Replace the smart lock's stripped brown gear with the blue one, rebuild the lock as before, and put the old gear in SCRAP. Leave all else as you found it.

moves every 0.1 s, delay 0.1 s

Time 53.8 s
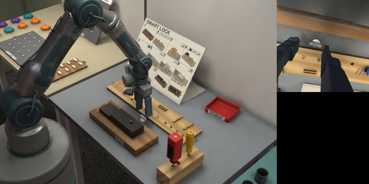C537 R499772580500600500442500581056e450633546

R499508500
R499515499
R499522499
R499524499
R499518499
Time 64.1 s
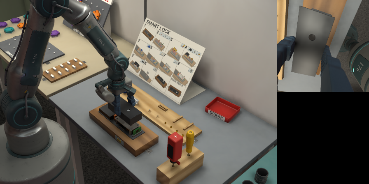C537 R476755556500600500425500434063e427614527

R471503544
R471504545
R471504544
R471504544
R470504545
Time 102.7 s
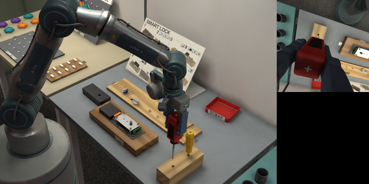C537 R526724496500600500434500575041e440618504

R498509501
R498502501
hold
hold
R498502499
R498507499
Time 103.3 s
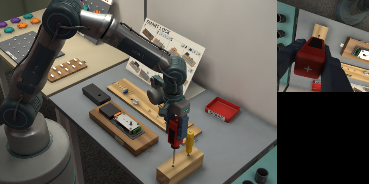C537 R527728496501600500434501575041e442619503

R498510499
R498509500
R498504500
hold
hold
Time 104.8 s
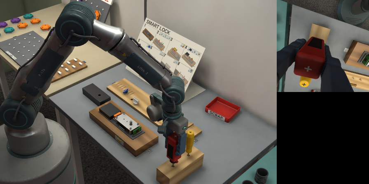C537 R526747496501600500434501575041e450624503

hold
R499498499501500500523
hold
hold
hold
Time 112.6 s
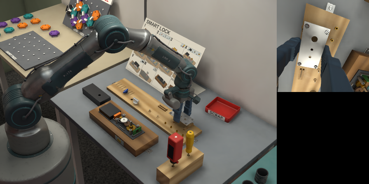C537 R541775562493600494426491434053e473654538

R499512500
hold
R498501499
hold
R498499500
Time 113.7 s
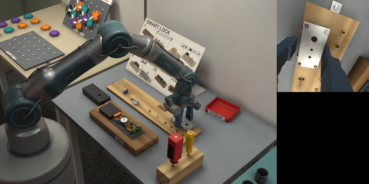C537 R542782563494600495426492434061e476658539

hold
R497490499
R496479498
R494463498
R491454498500500500473
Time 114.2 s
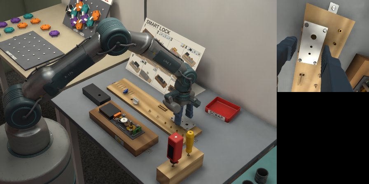C537 R541777562494600495426492434061e474655539

R477458498
R462469497
R450481496499500501500
R444490495
R441494495499500502500
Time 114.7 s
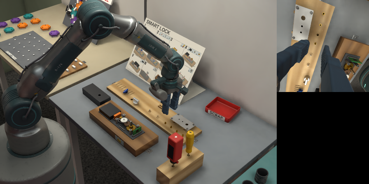C537 R524760561494600495426492434034e461638536

R440494494499500502500
R440494494499500502500
R441495494
R442499495499500502500
R446503495
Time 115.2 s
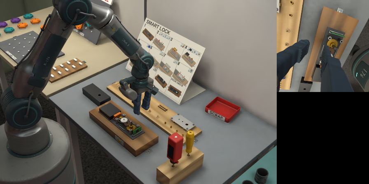C537 R493758558493600494426490434034e443624533

R459507497
R474509498499500501500
R488506499
hold
hold
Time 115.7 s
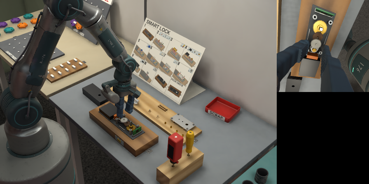C537 R478762557492599492426488434034e437620534

R499506499
R499513500500500501500
R499519500
R499520500
R499516500
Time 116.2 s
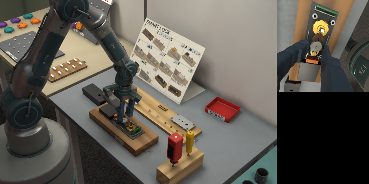C537 R478768557490599492426487434034e441623536

R500508501
R500502501
R499500500
hold
R499499499500500500466
hold
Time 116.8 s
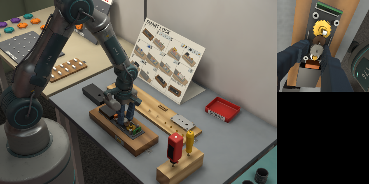C537 R479772557490599492426488434034e444626538

hold
hold
hold
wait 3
R498494500
R498489500
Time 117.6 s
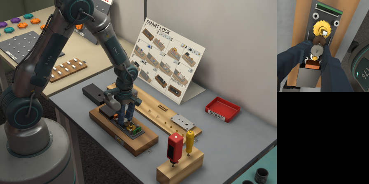C537 R479772557490599492426487434028e444626538

R498484500
R499482501
R504482508
R510486518
R519495533
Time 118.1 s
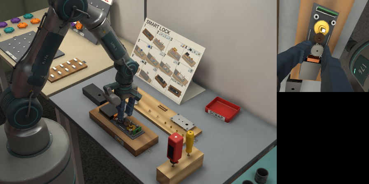C537 R479765558490599492426488434028e440622536

R525504543
R528509548
R528510548
R525515545
R522522540
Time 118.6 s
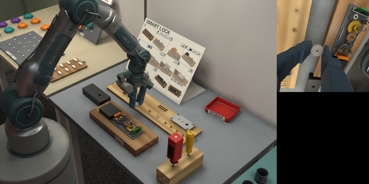C537 R492767580490599491426486434028e447632548

R514529526
R507530512
R501522503
R499512500
R499505499
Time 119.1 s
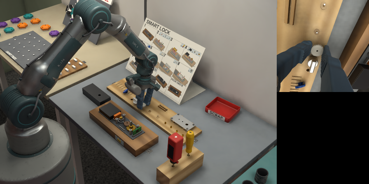C537 R499780592490599492426487434028e455645558

hold
hold
hold
R499499500500500500510
hold
hold
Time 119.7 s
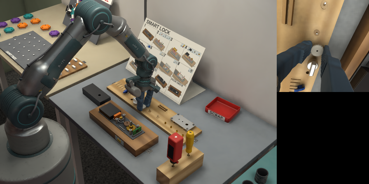C537 R499782592490599492426487434030e456646558

hold
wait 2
R497492498
R496483497
R497469497
R497460496500500499497
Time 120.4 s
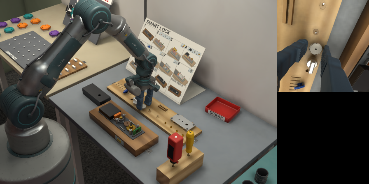C537 R499779592490599492426487434038e455644557

R494459488
R488466478
R483477466500500501500
R479488458
R477494454
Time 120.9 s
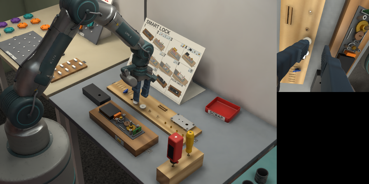C537 R494761583491599493426488434035e446630547

R476496454
R477499455
R479502458
R484504469
R489504482
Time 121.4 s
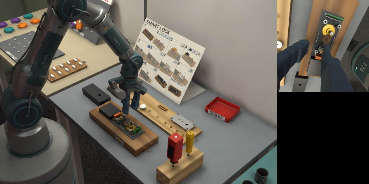C537 R483761559491599493426488434035e439621534

R494502492
hold
hold
R499499500
R499501500
R499507500
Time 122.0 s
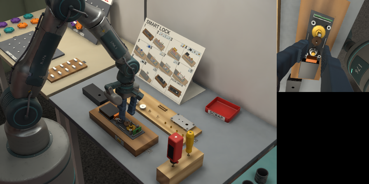C537 R481762554490599492426488434035e438621533

R499515499
R498522499
R499524500
R499518500
R500509501500500499500
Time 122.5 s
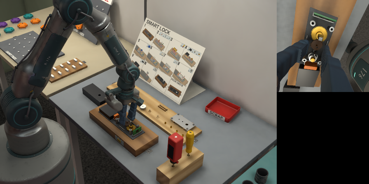C537 R481771554490599492426487434035e444625536

hold
R499500500
hold
R499499500500500500465
hold
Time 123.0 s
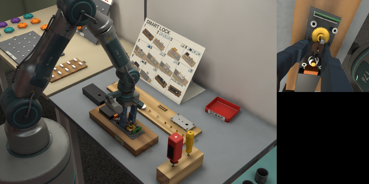C537 R481774554491599492426488434035e446627537

hold
hold
hold
hold
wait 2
R498493499
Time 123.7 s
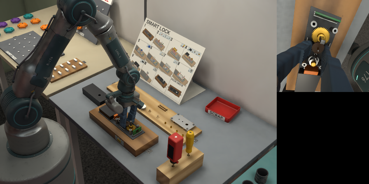C537 R481774554491599492426488434028e446627537

R498486499
R498480500
R499478501
R502479509
R505484520
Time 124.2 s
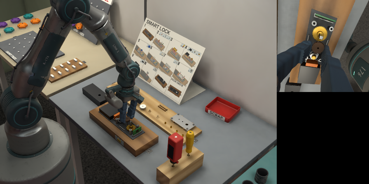C537 R481766555491599492426488434028e442623535

R510493535
R514501546
R516504552
R515505553
R515505553
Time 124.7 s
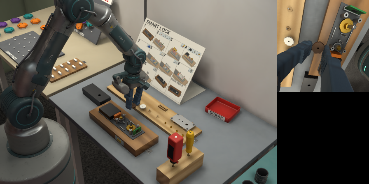C537 R488764576490599491426487434028e443627544

R515505553
R515505553
R515507552
R515514548
R513521541
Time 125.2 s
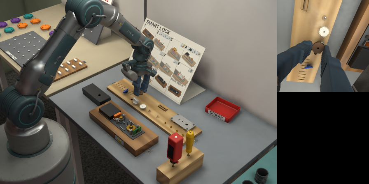C537 R496768605490599491426487434028e449641559

R507527526
R503528512
R500521502
R500512499
R500504499
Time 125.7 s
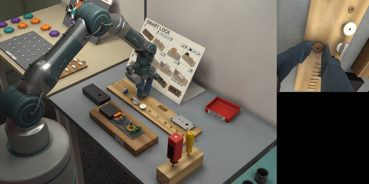C537 R499781615491599492426488434028e454654569

hold
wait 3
R499500499500500500510
hold
hold
R499499500
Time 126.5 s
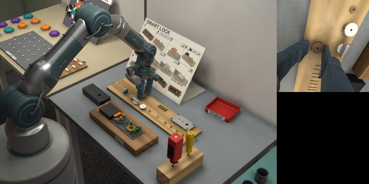C537 R500782614491599492426488434038e454655569

hold
hold
hold
R498492498
R496484498500500500504
R494474499500499499500
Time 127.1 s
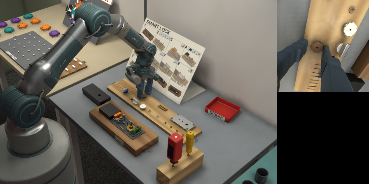C537 R499780614491599492426488434038e454654569

R489469502501498498500
R478474509503494495500
R465485514504491493500
R458494517504489492500
R459499517505489492500
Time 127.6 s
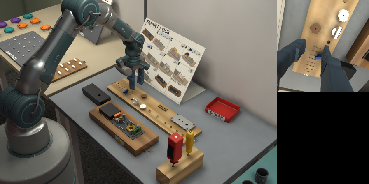C537 R488769618499600496432497427042e444643566

R468503512504492494500
R480505507502496497500
R491503503501498499500
hold
hold
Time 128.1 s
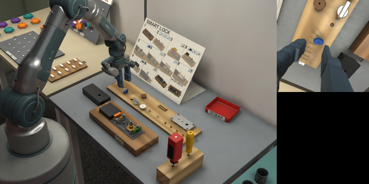C537 R476771624508600501440505420042e434638569

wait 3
R500499499
hold
R500499499
hold
hold
R501506498499500501500
R502514498497499501500
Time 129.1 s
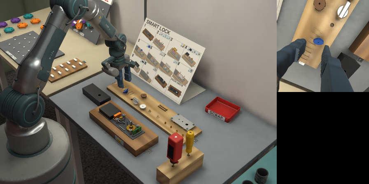C537 R477771623507600501440505420042e434638568

R502520498
R500521499499499501500
R500516500
R501509501
hold
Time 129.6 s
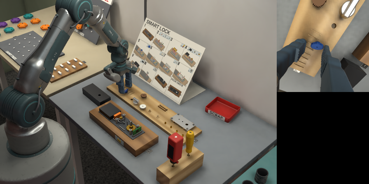C537 R477781623505600498441501419042e438644573

hold
R500499499500500499460
R500499499500500500460
R499499499500500500460
hold
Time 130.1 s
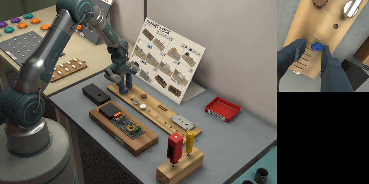C537 R478782624506600498441502419042e438645573

hold
hold
hold
R500499500500500500472
hold
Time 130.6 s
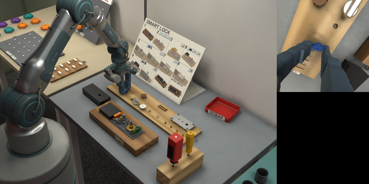C537 R478782624506600498441502419027e438645573

hold
hold
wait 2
R499490499
R499480498
R500467492501501502500
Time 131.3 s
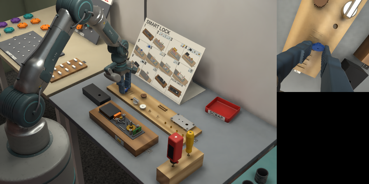C537 R478779624506600498441502419027e438644573

R500460484503501504500
R501466470505501508500
R501479457507502511500
R502490449508503513500
R502494446508503514500
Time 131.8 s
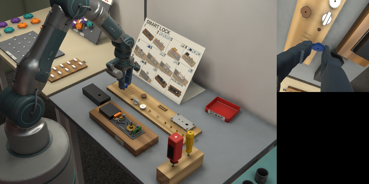C537 R478765609494600507439502421027e437632559

R501495445508503515500
R501495445509503515500
R501495445509503514500
R501495446509503514500
R501495446508503514500
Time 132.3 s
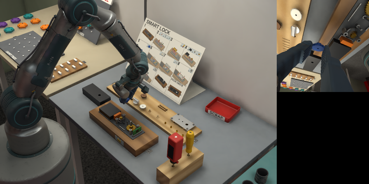C537 R480762580470592525434499425027e447628539

R502495447508502514500
R501497452507502512500
R500501461506502510500
R499506476503501507500
R499510489
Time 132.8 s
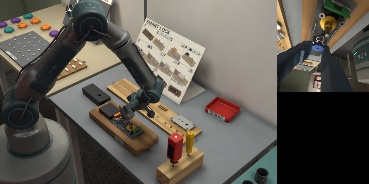C537 R481762556453579539431495427027e458631521

R499507497
R498502499
hold
hold
hold
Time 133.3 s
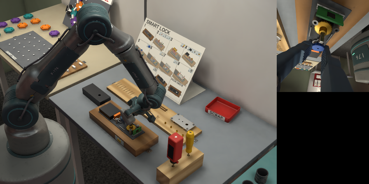C537 R481764554452579538432494427027e461634520

hold
hold
R498499501
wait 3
R499502499501499500500
R499506499
